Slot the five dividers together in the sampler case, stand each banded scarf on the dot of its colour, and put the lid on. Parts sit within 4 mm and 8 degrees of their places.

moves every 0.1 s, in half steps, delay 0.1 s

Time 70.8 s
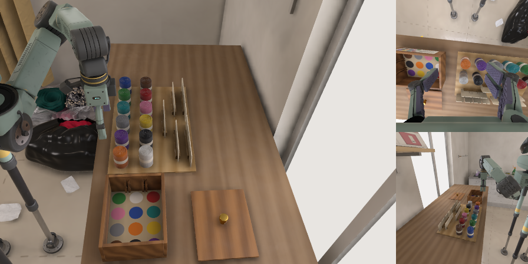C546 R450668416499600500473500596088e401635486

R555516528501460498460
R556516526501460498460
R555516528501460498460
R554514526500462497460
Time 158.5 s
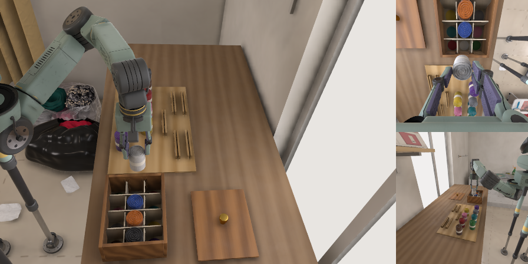C546 R472675393500600501401500489043e433634470

R498526475
R499522492
hold
hold
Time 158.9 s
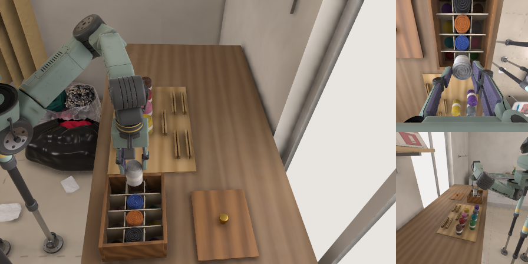C546 R472680388500600500401500489043e435635469

hold
R500500500
R500502500
R500508500
R500516500
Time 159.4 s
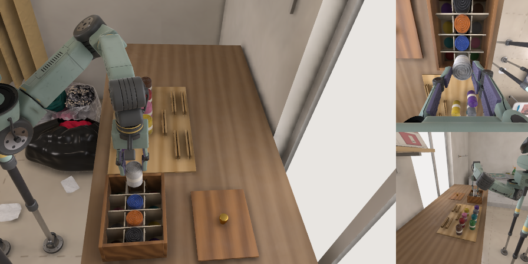C546 R472681388500600500401500489043e435635469

R502528501
R502540501
R500548500
R500552500
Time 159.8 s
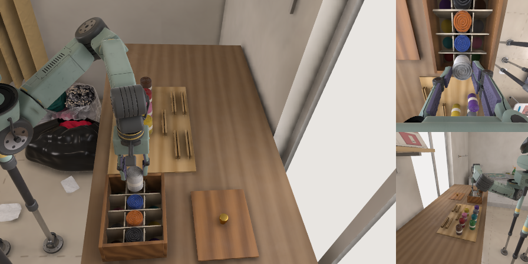C546 R472689388500600500401500489043e436638470

R500546500
R500540500
R497532500
R500524500
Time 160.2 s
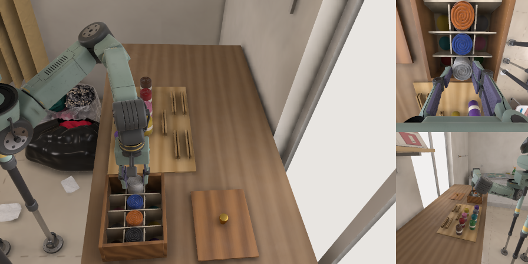C546 R472697388500600500401500489043e437642471

R500516500
R500510500500500500510
R500504500500500500507
R500502500
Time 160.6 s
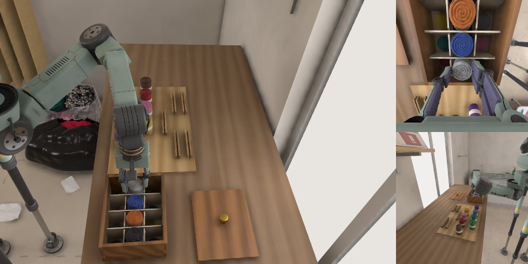C546 R472700388500600500401500489049e438643472

hold
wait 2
R500488500500500500510
R499472504
R493456520500494500500
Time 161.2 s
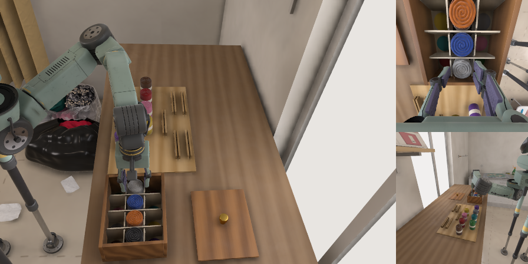C546 R472698388500600500401500489052e437642472

R489450538500486500500
R486464551500474500500
R484486554500466500500
R484498554500462500500
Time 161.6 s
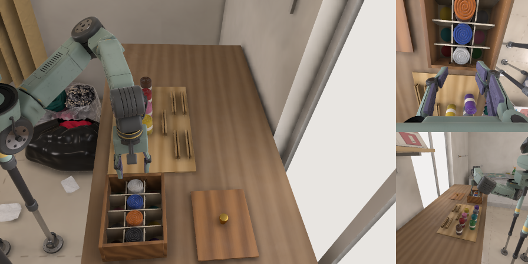C546 R469690397500600500403500476060e427639478

R483500551500462500500
R484500554502460501500
R484500554502460501500
R485500553500460500500
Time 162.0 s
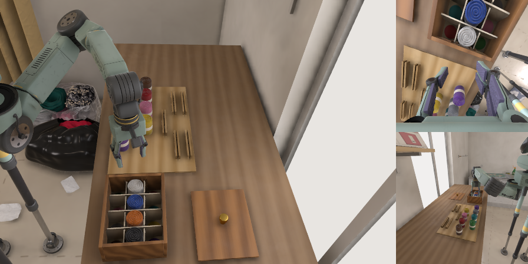C546 R466690408500600500414500449060e415638483

R483500551500460500500
R484500554502460501500
R484500554502460501500
R485500553500462500500
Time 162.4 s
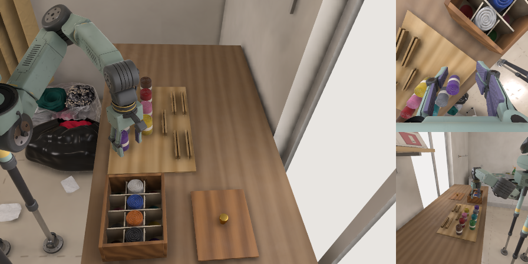C546 R463690419500600500432500427060e402637487

R483500551500462500500
R483500551500462500500
R485500553502460501500
R485500553502460501500
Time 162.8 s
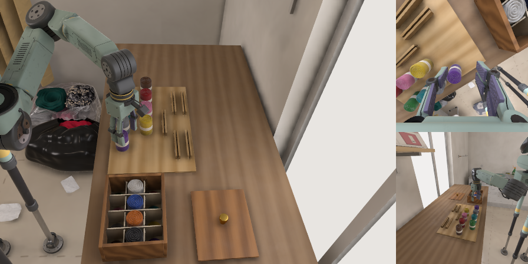C546 R459690430500600500455500411060e390637489

R485500553500460500500
R485500553500462500500
R484500554500460500500e456518505
R484500554502460501500e461532512
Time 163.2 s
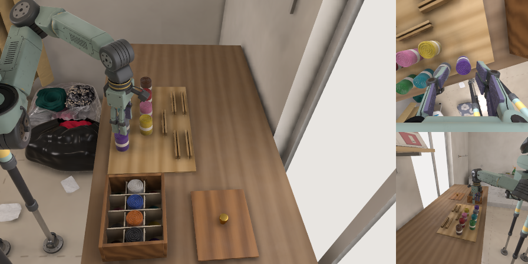C546 R456690441500600500483500402060e379638490

R484502554502462501500e461522506
R484506554502470501500e460512501
R484512554500478500500e459512500
R488518537500488500500e472512500
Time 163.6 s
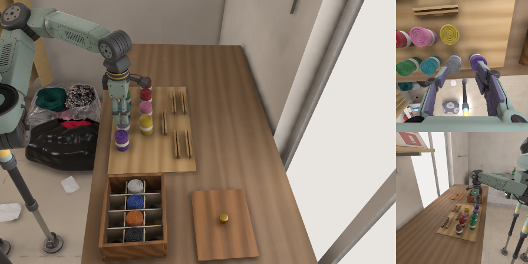C546 R453691453500600500508500400060e371643491

R494518516
R500512503
R500504500
hold
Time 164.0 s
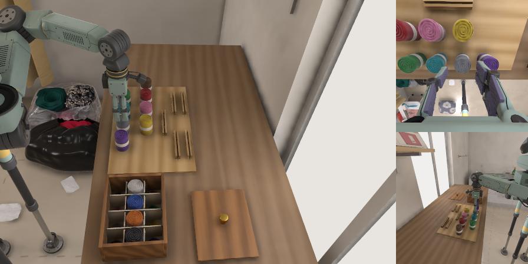C546 R452694456500600500511500401060e369644491

hold
R501510498
R500522497
R500530497
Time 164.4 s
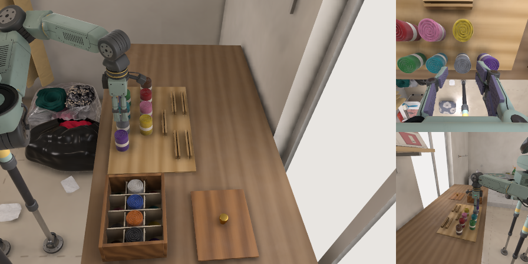C546 R452695456500600500511500401060e369645491

R500530500501500498500
R500524500
R500516500500502500478
R500508500
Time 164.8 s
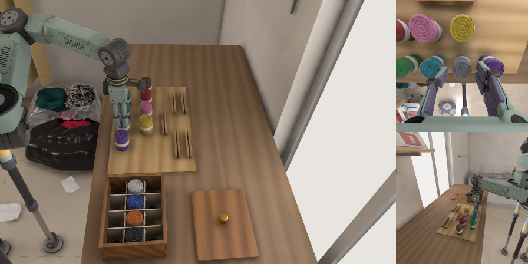C546 R451701456500600500511500401060e369647492

R500504500500500500500
hold
hold
hold
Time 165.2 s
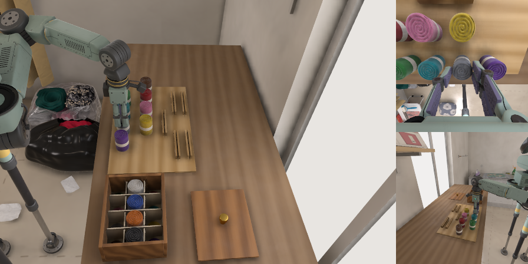C546 R451702456500600500511500401043e369647492

hold
R500500500500500500493
R500500500500500500504
hold
hold
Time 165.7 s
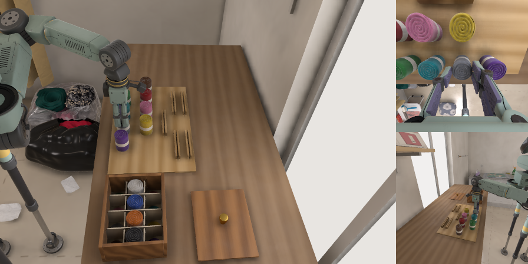C546 R451702456500600500511500401043e369647492

R500488500
R500472500
R500446500
R498426499
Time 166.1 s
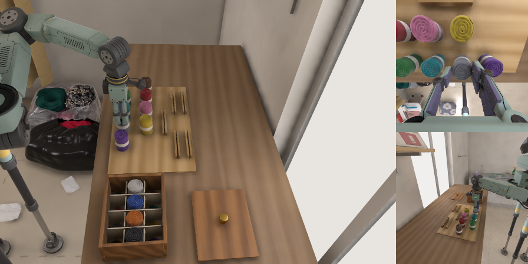C546 R451696456500600500511500401043e369644491

R500412490
R502412478
R506426455e532466490
R509448432e551486501
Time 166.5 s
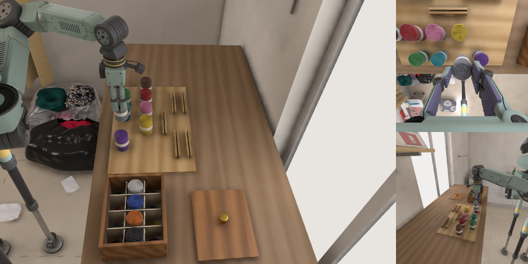C546 R452678451500600500511500401043e372636488

R510472412e566492502
R512490401e581500502
R513498394e583488494
R514500389e593488489
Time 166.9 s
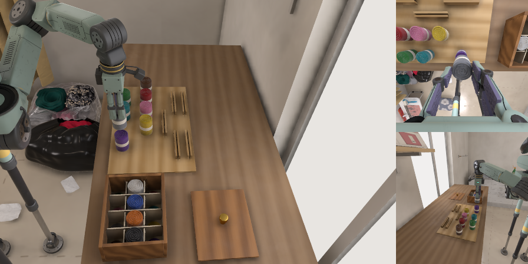C546 R454674431500600501511501401043e388635488

R513500391e596486481
R511502392e594482471
R511502392e600488464
R514500389e615500458
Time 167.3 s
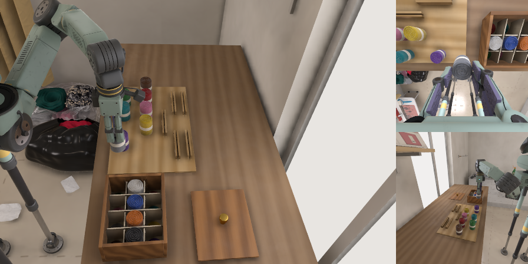C546 R457675408500600501511501401043e409631482

R514500392e616506451
R513500391e617508441
R513500391e604502431
R513500391e601506422
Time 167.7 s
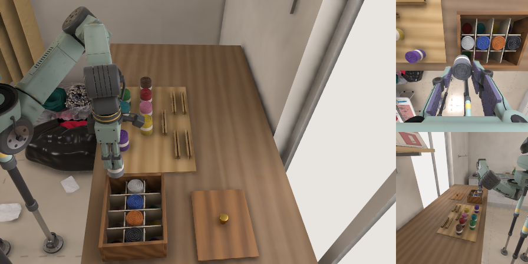C546 R459674385500600501511501401043e432631469

R513500394e589504418
R512502401e583514418
R511514424e561516436
R508524444e540512455
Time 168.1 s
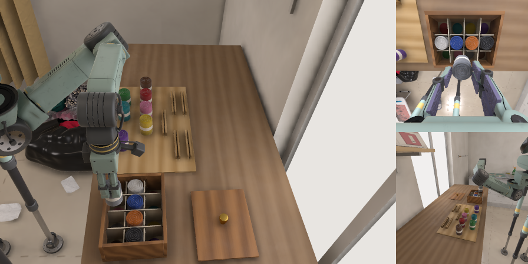C546 R461675367500600501511501401043e446632456

R505526473
R500520490
R500512500
hold
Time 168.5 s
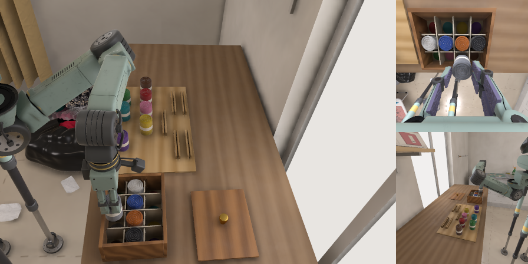C546 R462680361500600500511500401043e452634450

hold
hold
R498506499
R497512500
R499524502
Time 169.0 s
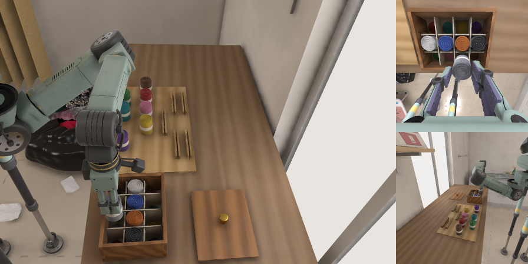C546 R462681361500600500511500401043e452635450

R500534500
R500542500
R500544500
R500544500
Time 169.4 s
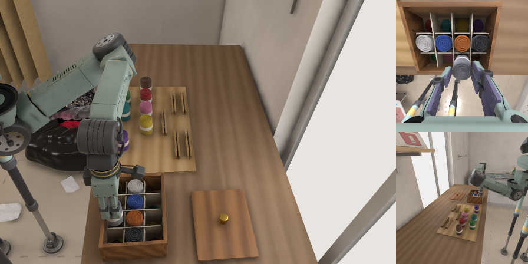C546 R462688361500600501511501401043e453638451

R500542500
R500536500
R500532500
R500526500
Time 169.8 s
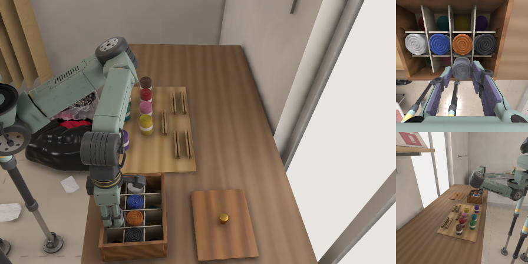C546 R462697361500600500511500401043e454641451

R500518500
R500512500
R500508500500498500510
R500504500500498500507
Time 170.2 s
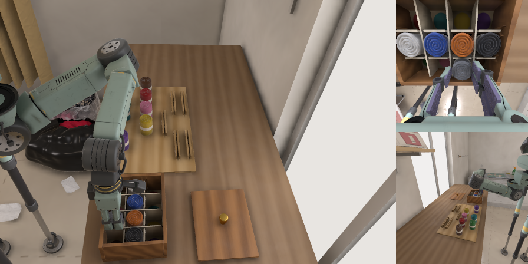C546 R462701361500600500511500401043e455642451

hold
hold
hold
hold
R500486500500502500510e500504503
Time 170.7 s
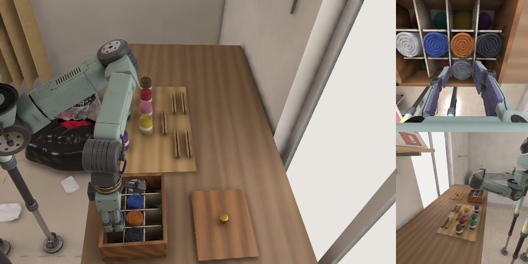C546 R462701361500600500512500401050e455642451

R500470503
R502454520500500500500
R504446542
R508460575
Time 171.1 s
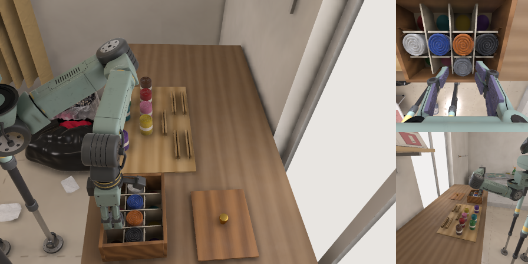C546 R462694364500600500511500401060e451640455

R511482600
R510498613
R509502617e428540586
R511502615e425540578
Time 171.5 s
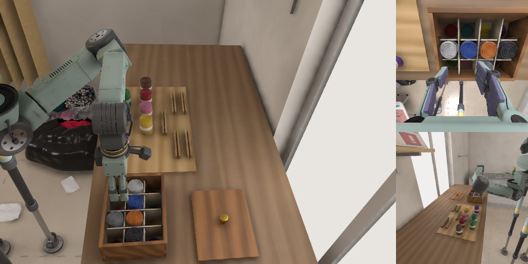C546 R464690385500600500511500401060e438646473

R512500614e408508567
R512500617e399496559
R511500615e395484548
R512502614e407498540
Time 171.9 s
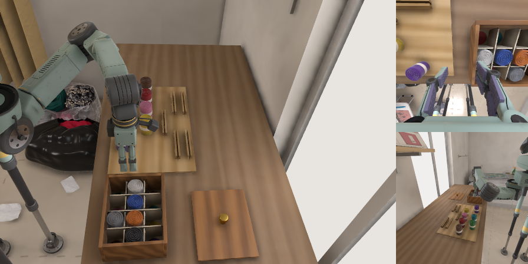C546 R466690409500600499511499401060e417647486

R512500614e418508533
R511500615e414496525
R511500615e423494517
R510498613e437502513
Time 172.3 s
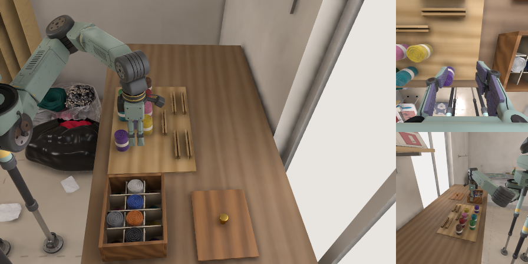C546 R469690433500600499511499401060e400647491

R511500608e444490505
R510506591e455486501
R507510570
R504518542
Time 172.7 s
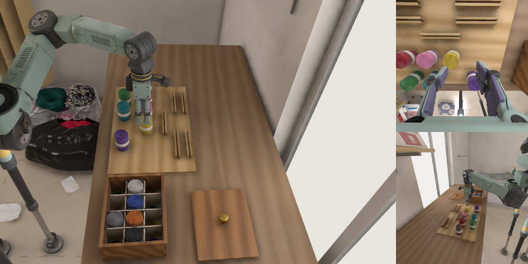C546 R471691454500600499511500401060e390647493

R503520518
R502514504
hold
hold
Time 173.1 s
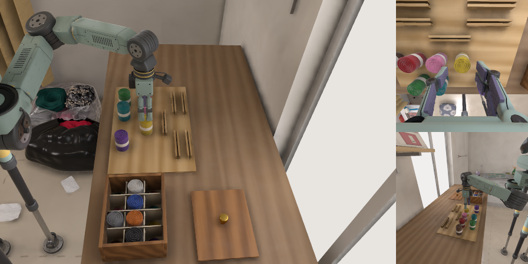C546 R471694458500600500511500401060e390648493

hold
R500510497
R500520497
R500528500
R502530501
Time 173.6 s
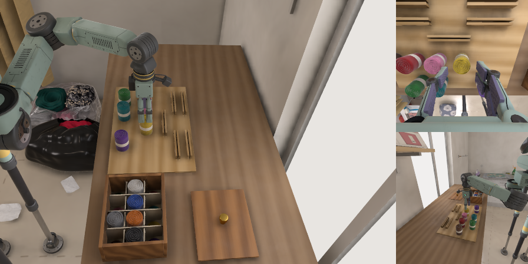C546 R471697458500600500511500401060e390650494

R500526500
R500516500500500500478
R500508500
R500504500
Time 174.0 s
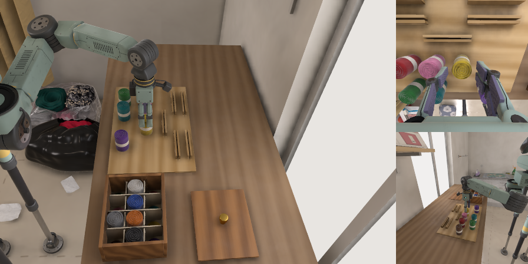C546 R471701458500600500511500401059e390652494

hold
hold
hold
hold
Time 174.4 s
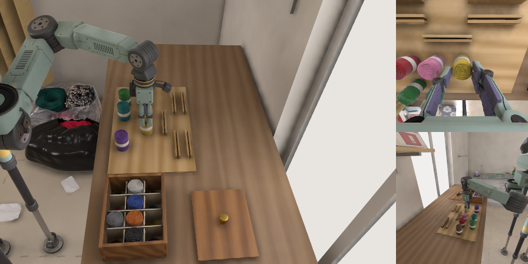C546 R471702458500600500511500401043e390652494

R500500500500500500493
R500500500500500500504
hold
hold
R500488500
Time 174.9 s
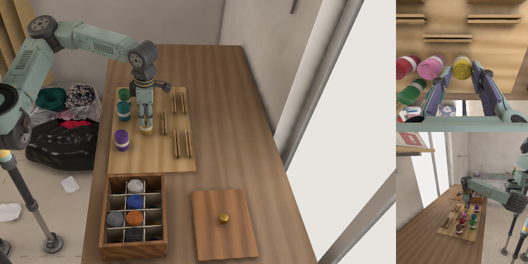C546 R471702458500600500511500401043e389652494

R500472500
R500446500
R500424497
R502412488
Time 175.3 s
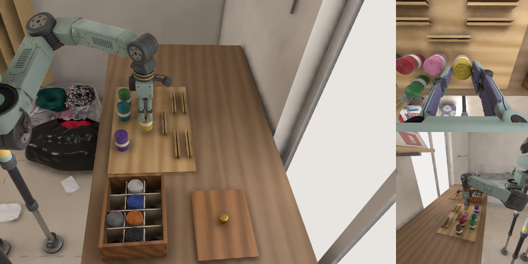C546 R471691458500600500511500401043e390647493

R504414477
R507428457
R512448435
R515472413
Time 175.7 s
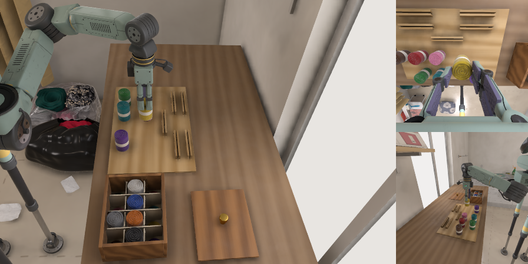C546 R473676449500600500511500401043e395638489

R518488400
R519498393
R519500393e567482472
R519500393e581504474
